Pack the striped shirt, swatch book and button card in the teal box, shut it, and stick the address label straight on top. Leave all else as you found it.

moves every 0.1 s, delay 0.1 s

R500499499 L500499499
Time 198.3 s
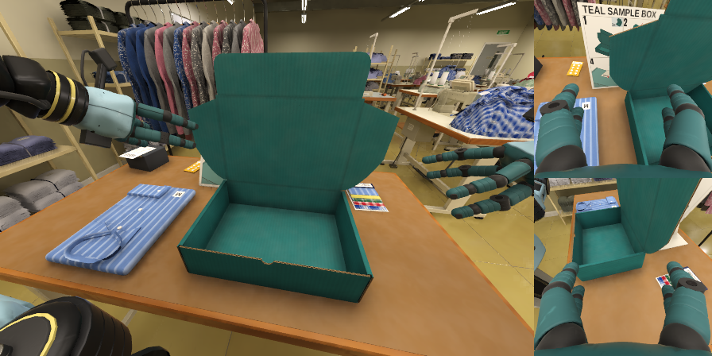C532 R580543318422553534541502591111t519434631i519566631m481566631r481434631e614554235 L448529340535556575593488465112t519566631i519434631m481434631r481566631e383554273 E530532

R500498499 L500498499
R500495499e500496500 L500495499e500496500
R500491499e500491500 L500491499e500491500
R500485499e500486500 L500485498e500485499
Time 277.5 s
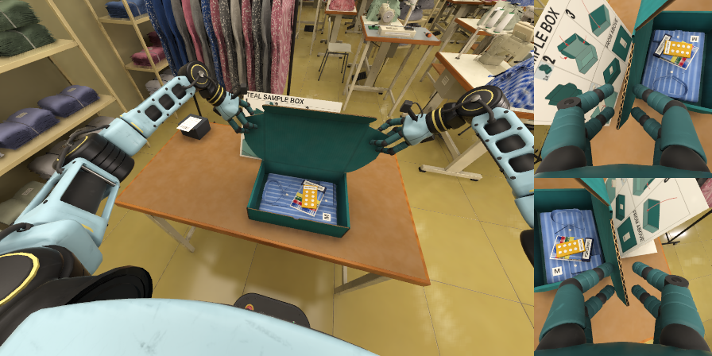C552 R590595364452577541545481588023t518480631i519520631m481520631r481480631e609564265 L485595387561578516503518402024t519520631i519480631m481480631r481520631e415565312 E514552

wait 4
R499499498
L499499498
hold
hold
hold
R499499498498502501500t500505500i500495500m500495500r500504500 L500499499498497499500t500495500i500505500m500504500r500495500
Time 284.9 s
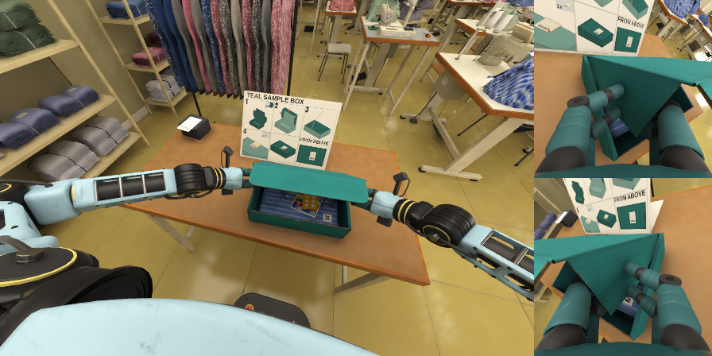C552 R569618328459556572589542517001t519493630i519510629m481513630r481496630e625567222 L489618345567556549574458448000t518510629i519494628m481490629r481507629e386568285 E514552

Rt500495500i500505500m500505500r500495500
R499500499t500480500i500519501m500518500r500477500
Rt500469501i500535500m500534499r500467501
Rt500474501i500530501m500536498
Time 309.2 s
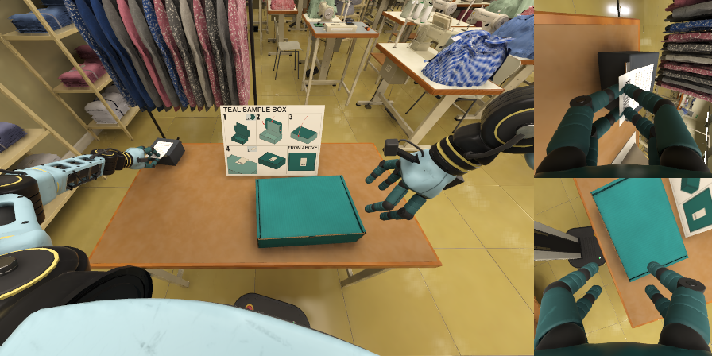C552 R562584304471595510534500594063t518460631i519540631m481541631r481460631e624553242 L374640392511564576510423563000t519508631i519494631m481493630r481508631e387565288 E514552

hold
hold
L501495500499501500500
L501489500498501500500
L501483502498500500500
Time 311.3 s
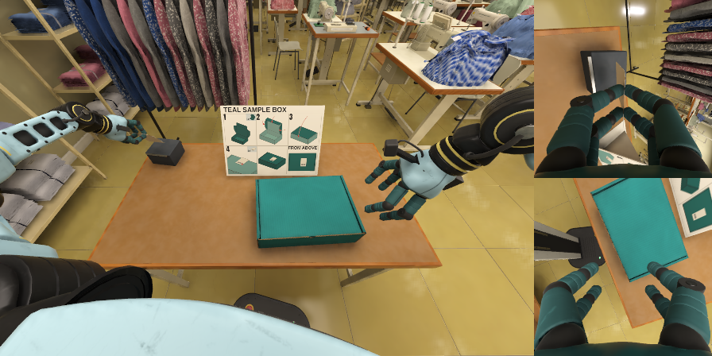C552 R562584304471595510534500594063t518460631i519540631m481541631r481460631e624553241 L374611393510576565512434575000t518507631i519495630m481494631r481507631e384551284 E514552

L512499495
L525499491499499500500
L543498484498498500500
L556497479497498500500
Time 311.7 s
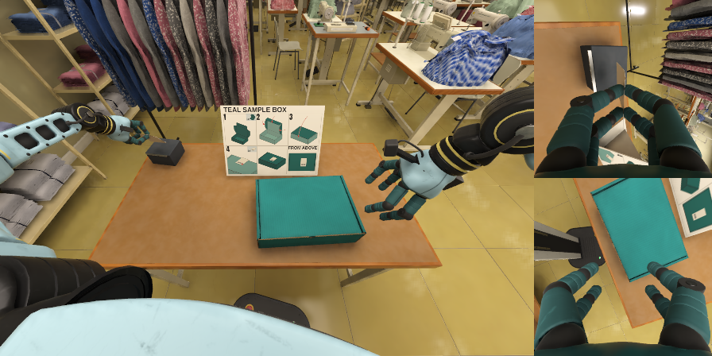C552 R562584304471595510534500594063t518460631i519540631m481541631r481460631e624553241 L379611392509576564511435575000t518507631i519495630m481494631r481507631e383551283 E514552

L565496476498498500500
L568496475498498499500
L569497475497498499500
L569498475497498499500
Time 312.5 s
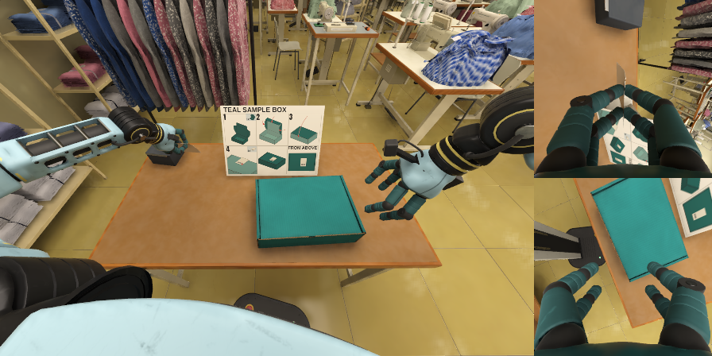C552 R562584304471595510534500594063t518460631i519540631m481541631r481460631e624553241 L423609376506580560507439579000t518507631i519495630m481494631r481507631e381552278 E514552

L569496474496498499500e516487529
L569496475496498500500e522486536
L568496475497498500500e526484538
L568495475497498500500
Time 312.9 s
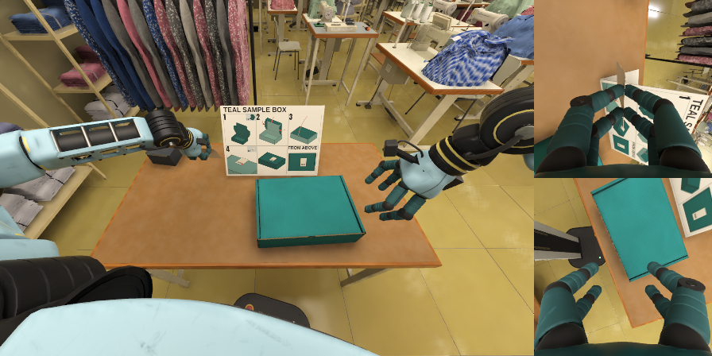C552 R562584304471595510534500594063t518460631i519540631m481541631r481460631e624554242 L446608368504582557504442582000t518507631i519495630m481494631r481507631e385548287 E514552

L568495474497498500500
L568495474497498500500
L568495474497498500500e550484541
L569494475497498500500e554484538
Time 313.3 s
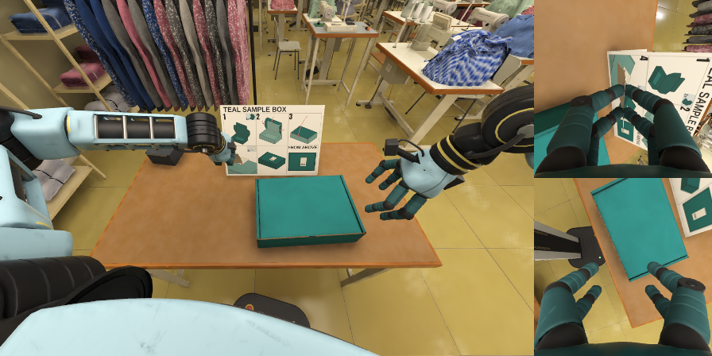C552 R562584304471595510534500594063t518460631i519540631m481541631r481460631e624554242 L469606360502583555502445583000t518507631i519495630m481494631r481507631e397542301 E514552

L569494475497498499500e559486534
L569494474497498499500
L568495474497498499500
L567495474497498500500
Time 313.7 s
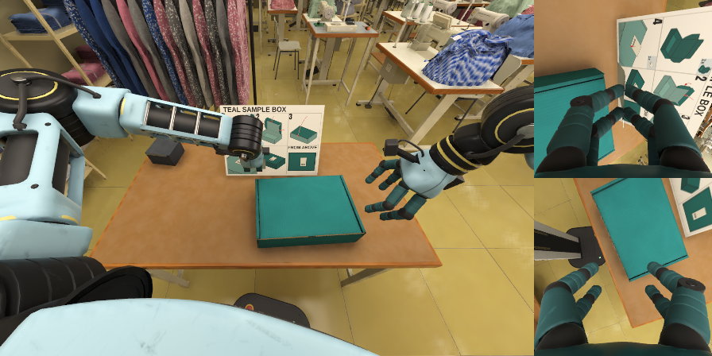C552 R561584304471595510534500594063t518460631i519540631m481541631r481460631e624554241 L492605351501585552500448585000t518507631i519495630m481494631r481507631e416537313 E514552

L567496475497497500500
L568497475e570499508
L568500475497498499500e571501502
L564503475498498499500e567504497
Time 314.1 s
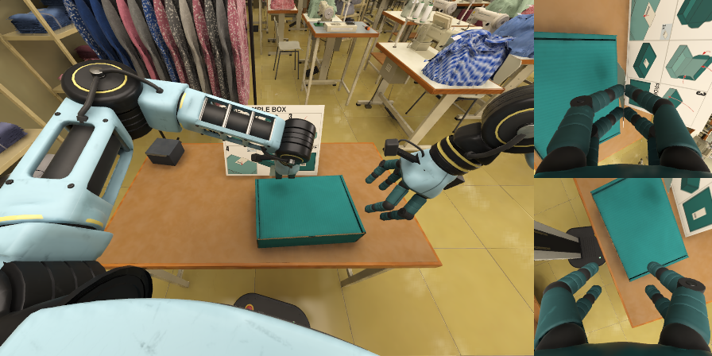C552 R561584304471595510534500594063t518460631i519540631m481541631r481460631e623554241 L515604343498587550497450587000t518507631i519495630m481494631r481507631e439537318 E514552

L552508479498498499500e554510495
L536512485
L519511492499500499500
hold
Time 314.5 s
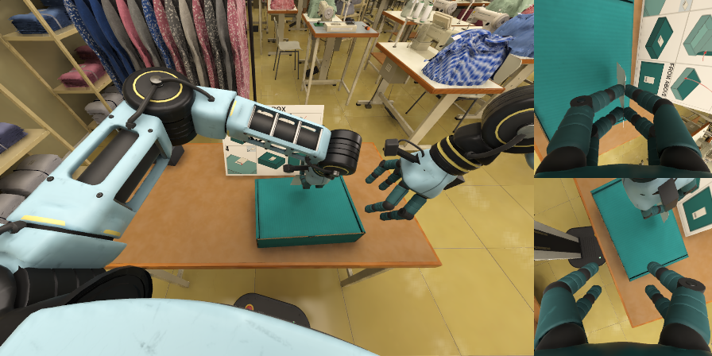C552 R561584304471595510534500594063t518460631i519540631m481541631r481460631e623553242 L532607337497588547495453588000t518507631i519495630m481494631r481507631e459539317 E514552

hold
hold
hold
hold
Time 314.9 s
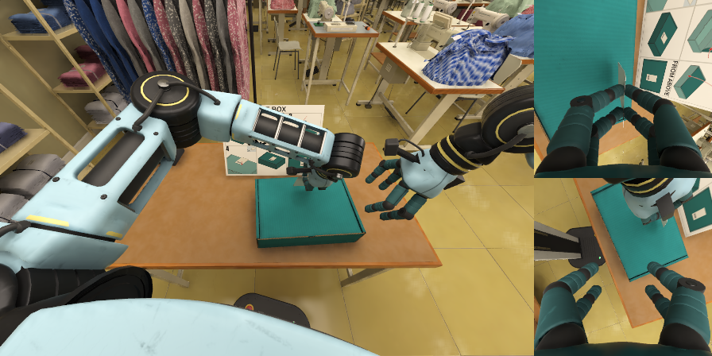C552 R561584304471595510534500594063t518460631i519540631m481541631r481460631e623553242 L534608336497588547495453588000t518507631i519495630m481494631r481507631e461540317 E514552

hold
hold
L497500500
L496500500
hold
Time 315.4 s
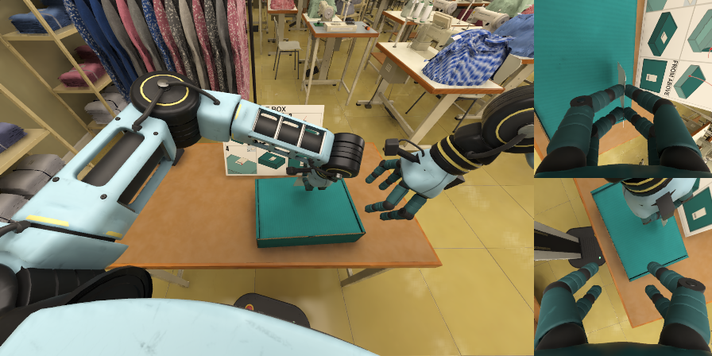C552 R561584304471595510534500594063t518460631i519540631m481541631r481460631e623554242 L534608336498588547495453588000t518507631i519495630m481494631r481507631e461540317 E514552

hold
hold
L499506499500499500500
L499513499
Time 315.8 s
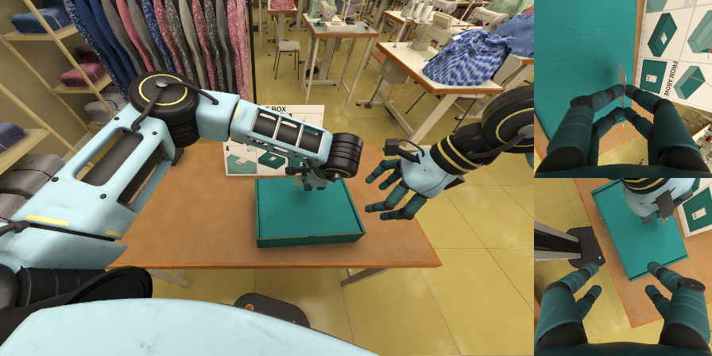C552 R561584304471595510534500594063t518460631i519540631m481541631r481460631e623554242 L533608337498588547495453588000t518507631i519495630m481494631r481507631e460540317 E514552

L499517499
L498517498499499500500
L498513495495500500500
L499508492492500499500
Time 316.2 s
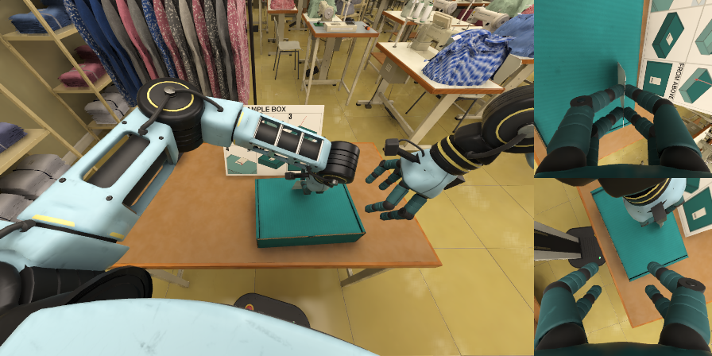C552 R561584304471595510534500594063t518460631i519540631m481541631r481460631e623554241 L533613336497589546494454588000t518507631i519495630m481494631r481507631e461543317 E514552

L500506491489500499500
L500506490488500499500
L499507490487500499500
L499508490487500499500
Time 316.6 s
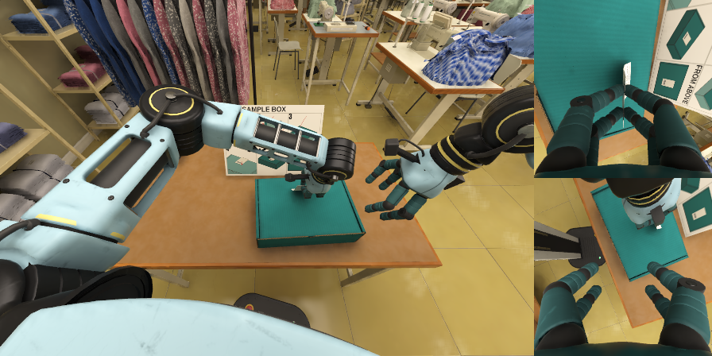C552 R561584304471595510534500594063t518460631i519540631m481541631r481460631e623554242 L533616333497594535494465593000t518507631i519495630m481494631r481507631e461545317 E514552

L499509491487500499500
L499510492487500499500
L499511493487500499500
L499512494487500499500
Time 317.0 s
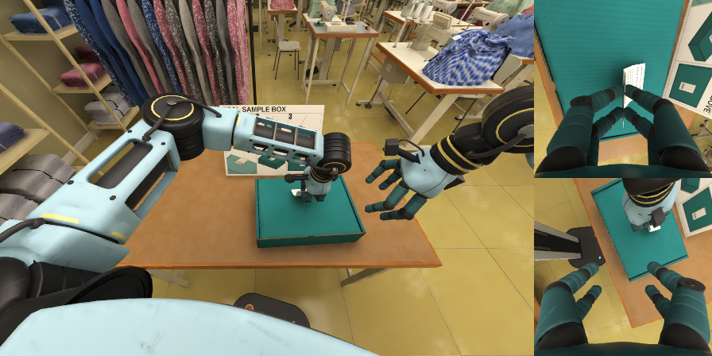C552 R561584304471595510534500594063t518460631i519540631m481541631r481460631e623554242 L533619330498598520493480598000t518507631i519495630m481494631r481507631e459549318 E514552

L499513495487500498500
L499513496488500498500
L499514497488500499500
L499514499488500499500
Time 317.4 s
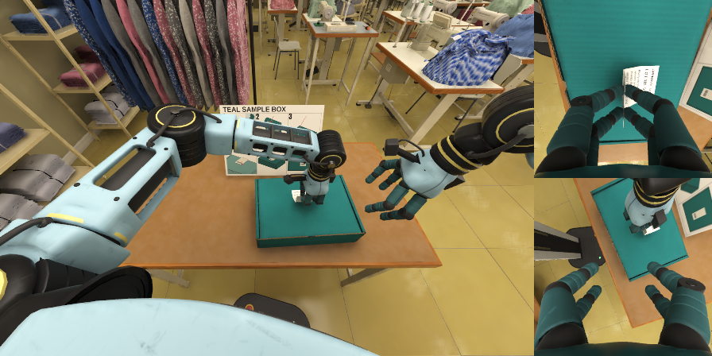C552 R561584304471595510534500594063t518460631i519540631m481541631r481460631e623553241 L534624328500600505493495600000t518507631i519495630m481494631r481507631e459553318 E514552

L499513498487500499500
L499511498488500499500
L499508497490500499500
L499507497492500499500
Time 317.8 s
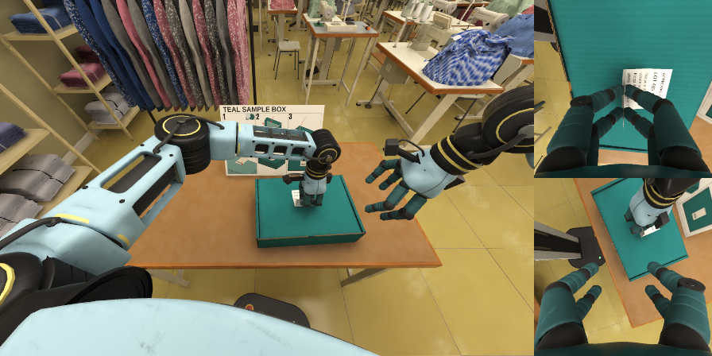C552 R561584304471595510534500594063t518460631i519540631m481541631r481460631e623553241 L534628328500600490493510599000t518507631i519495630m481494631r481507631e460558318 E514552

L499505498493500499500
L499505498494500499500
L499504498494500499500
L499504497494500499500
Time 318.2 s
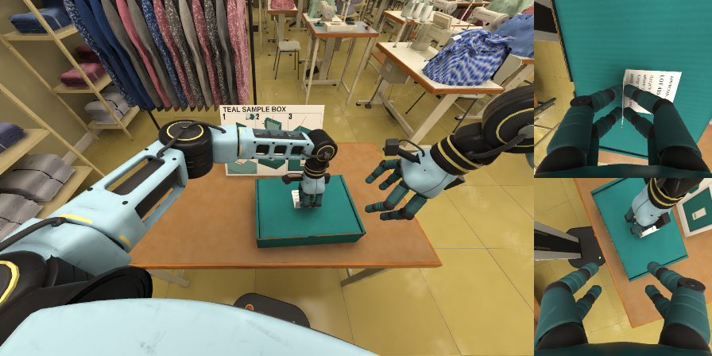C552 R561584304471595510534500594063t518460631i519540631m481541631r481460631e623553241 L534631327501598482493518598000t518507631i519495630m481494631r481507631e460561317 E514552

L499504497494500499500
L499505497494500500500t501499499i500498500m500499499r500499499
Lt502499498m500498498
Lt502498497i500497500m500497498r500499498
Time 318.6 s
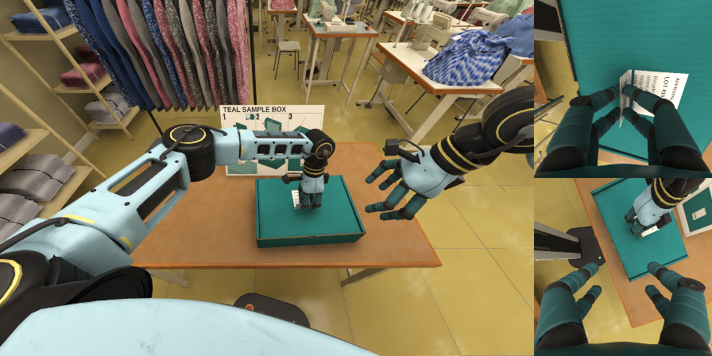C552 R561584304471595510534500594063t518460631i519540631m481541631r481460631e624554242 L534631326502597475494525597000t518507631i519493630m481493631r481507630e461563317 E514552

Li500500501m500500498
Li500502501m500503498r500498499
Lt499499500i500505500m500507498r500498500
hold
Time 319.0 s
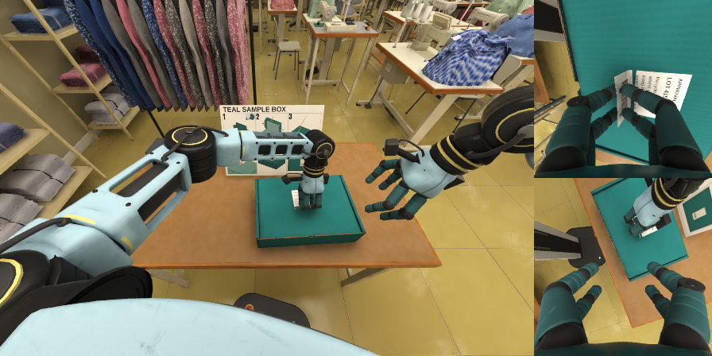C552 R561584304471595510534500594063t518460631i519540631m481541631r481460631e623554242 L534632326501597474493526596000t520506629i519491631m481491630r481506629e462563316 E514552

Lt500515501i500501501m500504502r500508500
Lt501518502i500501500m500507500r500510501
Lt501529505m500507500r500516504
Lt501529503i500499500m500504501r500516504
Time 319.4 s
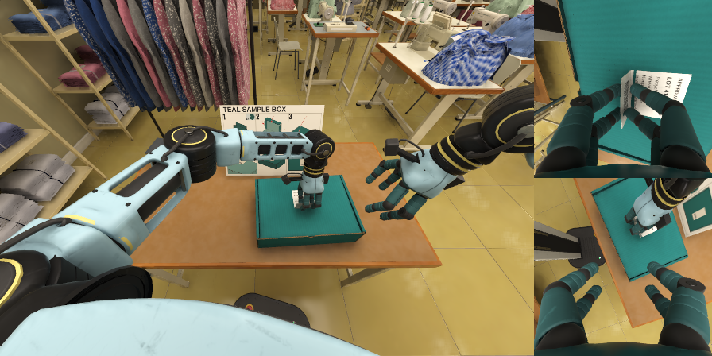C552 R561584304471595510534500594063t518460631i519540631m481541631r481460631e623554242 L534632326502597474494526596012t520520631i519493631m481496630r481513630e462563317 E514552

Lt500528501m500496503r500516503
Lt500524498m500487505r500517502
Lt500527495m500486505r500517501
Lt500528492m500488503r500517500
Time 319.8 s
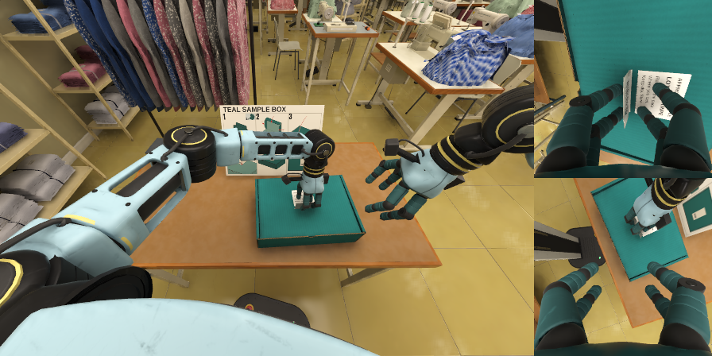C552 R561584304471595510534500594063t518460631i519540631m481541631r481460631e623554242 L534632326502597474494526596042t520550633i519492631m481494632r481532634e462563317 E514552

Lt501528490m500492500r500517499
Lt501522490i500501499r500517498
Lt501506498i500502499m500501498r500517497
Lt500491506m500505498
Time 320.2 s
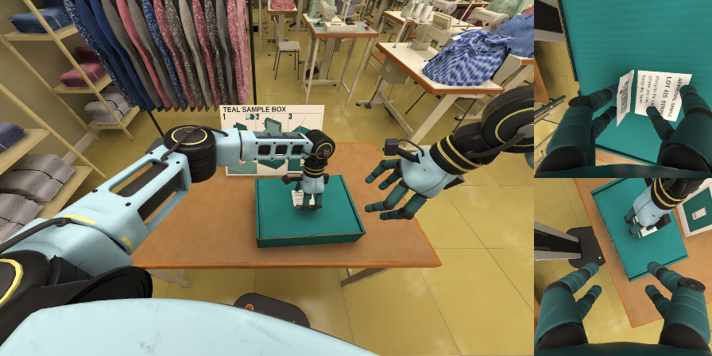C552 R561584304471595510534500594063t518460631i519540631m481541631r481460631e623554242 L534632326502597474494526596073t521580623i519492631m481485633r481544634e462563316 E514552

Lt500485508i500502499m500506499r500517497
Lt500487506m500505499r500517496
Lt499487505i500492500m500492500r500517496
Lt499483505i500492500m500491500r500517495
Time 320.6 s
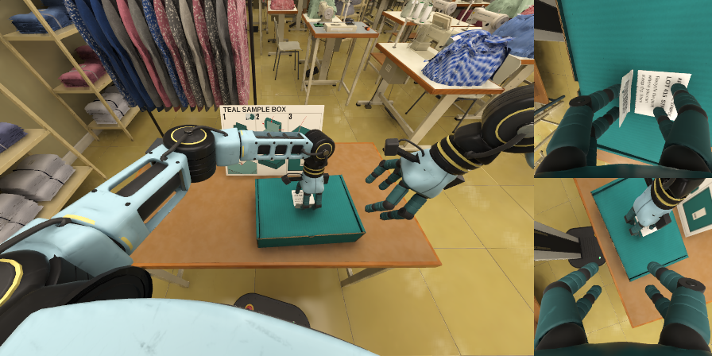C552 R561584304471595510534500594063t518460631i519540631m481541631r481460631e623554242 L534632326502597475494525597060t521569629i519493630m481491631r481556632e461563317 E514552

Lt499480505i500490501m500489501r500515494
Lt499479505i500489501m500488501r500507498
Li500489501m500487501r500501501
Lt501493502i500488501m500488500
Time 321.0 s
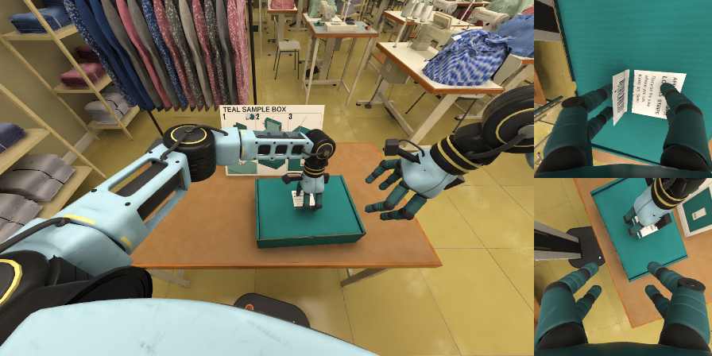C552 R561584304471595510534500594063t518460631i519540631m481541631r481460631e623554241 L534632327501597477493523597056t520555633i519483632m481478632r481572627e462563316 E514552

Lt502507500i500488501m500488500r500497502
Lt503517496i500488500m500488499
Lt503524492i500489500m500488499
Lt503529487i500489499
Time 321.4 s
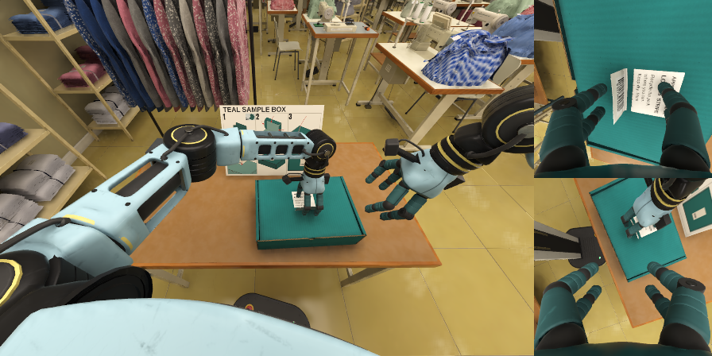C552 R561583304471595510534500594063t518460631i519540631m481541631r481460631e623554242 L534631326501597476494524597072t521558634i519469633m481464632r481569629e462563317 E514552

Lt501525486i500489498
Lt499514491
Lt498492504i500496499
Lt498482510r500502500
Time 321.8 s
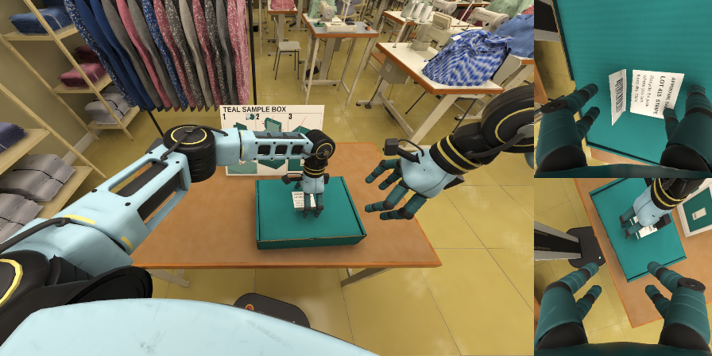C552 R561584304471595510534500594063t518460631i519540631m481541631r481460631e623554242 L534632326502597475494525597111t522586620i519458631m481458631r481568630e462563317 E514552

Lt499482510
L498503500t497490505i500477500m500476500r500497502
hold
L498504495t498496502i500479500
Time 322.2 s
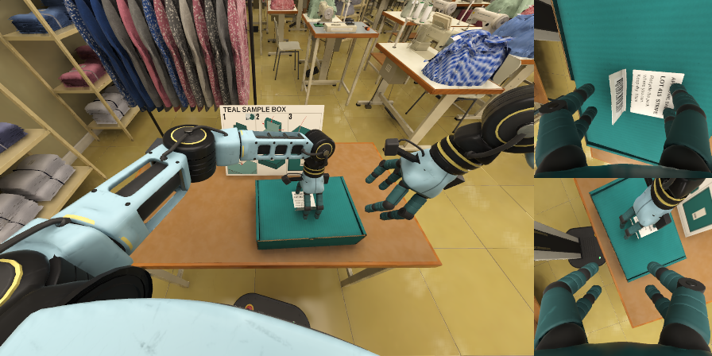C552 R561584304471595510534500594063t518460631i519540631m481541631r481460631e623554242 L534632327502597476494525597104t520568630i519449632m481447633r481567630e461563317 E514552

L499503486t498497502r500497502
L499503476t499496501
L500503468t499494502r500494502
L500503464
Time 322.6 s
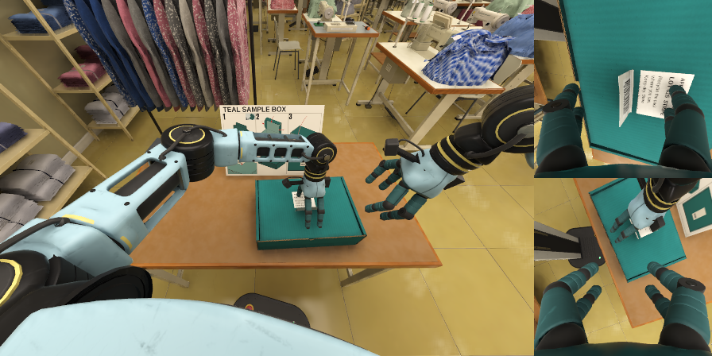C552 R561584304471595510534500594063t518460631i519540631m481541631r481460631e623554241 L534632322502597476493524597112t518568630i519434632m481434631r481569630e461563317 E514552

L500503463r500493502
L500503464t500496502
L500503465
L500503469r500495502
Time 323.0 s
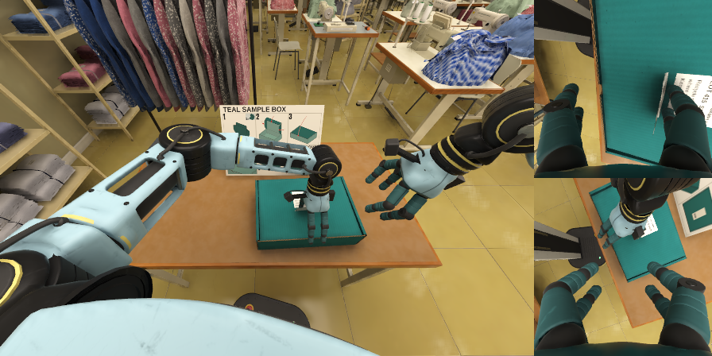C552 R561584304471595510534500594063t518460631i519540631m481541631r481460631e623554242 L535632311501597477493523597112t518566631i519433632m481433631r481566631e459563317 E514552

L500503474
L499503482t501495502
L499503489
L498503494
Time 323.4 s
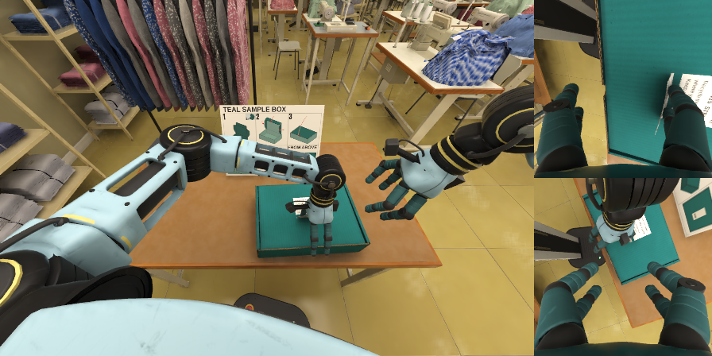C552 R561584304471595510534500594063t518460631i519540631m481541631r481460631e623554242 L535632303501597477493524597112t518567631i519433632m481433631r481567631e459563317 E514552

hold
Lr500495502
hold
L498502498t501495502
L498497500
L498491502
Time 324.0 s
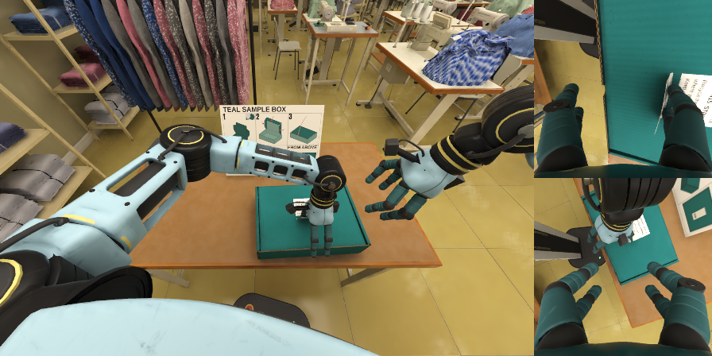C552 R561584304471595510534500594063t518460631i519540631m481541631r481460631e623554242 L535632303501597476494524597112t518567631i519433632m481433631r481566631e459563317 E514552

L498485501t501495501
L498482497t500500499r500500499
L499487491t499504499r500503499
L499495486t499505499
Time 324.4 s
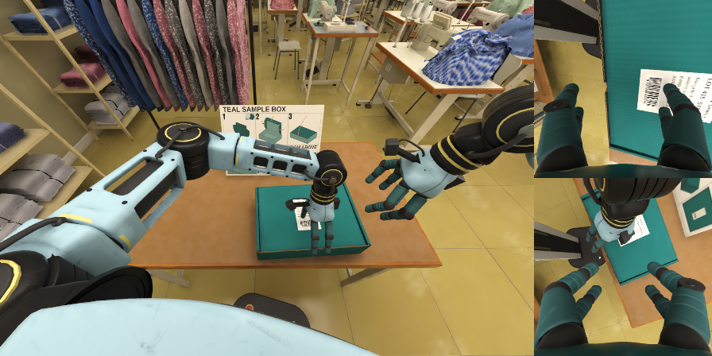C552 R561583304471595510534500594063t518460631i519540631m481541631r481460631e623553241 L535628303502597475493525596112t519561633i519433632m481433631r481562633e458562317 E514552

L500502484r500503499
L500507484t500501499
L500510486
L499512488
